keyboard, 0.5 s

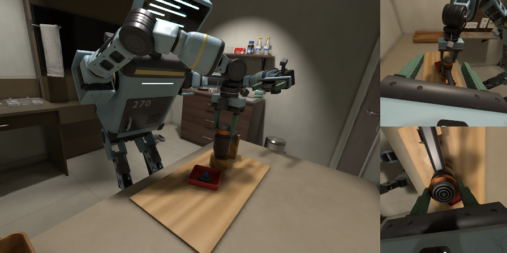R 143 211 631, 0 100 -1, 76 -1 -65, 59. L 311 61 747, -71 19 -68, -66 16 73, 84. Base. Camera 375, 3 32 95, 100 -9 0

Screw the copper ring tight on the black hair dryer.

R> a1 q19 z11
